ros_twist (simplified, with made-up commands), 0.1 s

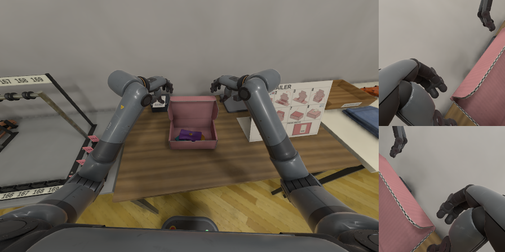R 637 -118 1022, 30 21 -93, 76 53 37, 46, tips 17 16 123, 26 78 124, 6 78 125, -15 78 121. L 620 130 1023, 33 -15 -93, -83 42 -37, 47, tips 17 -15 123, 26 -78 125, 6 -79 124, -15 -79 121. Base. Head 2 49. Camera 128 2 1381, 65 2 -76, 3 -100 0

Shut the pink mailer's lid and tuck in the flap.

right_twist: {linear: {x: -0.008, y: 0.010, z: -0.071}, angular: {x: 0.00, y: 0.00, z: -0.09}}
right_gripper: {position: 0.046}
right_thumb: {thumb_x: 0.000, thumb_y: 0.000, thumb_z: 0.000}
right_index: {index_x: 0.000, index_y: 0.000, index_z: 0.000}
right_middle: {middle_x: 0.000, middle_y: 0.000, middle_z: 0.000}
right_ring: {ring_x: 0.000, ring_y: 0.000, ring_z: 0.000}
left_twist: {linear: {x: 0.004, y: -0.025, z: -0.082}, angular: {x: 0.00, y: 0.00, z: 0.00}}
left_gripper: {position: 0.047}
left_thumb: {thumb_x: 0.000, thumb_y: 0.000, thumb_z: 0.000}
left_index: {index_x: 0.000, index_y: 0.000, index_z: 0.000}
left_middle: {middle_x: 0.000, middle_y: 0.000, middle_z: 0.000}
left_ring: {ring_x: 0.000, ring_y: 0.000, ring_z: 0.000}
cmd_vel: {linear: {x: 0.000, y: 0.000}, angular: {z: 0.00}}
head: {pan: 0.00, tilt: 0.00}
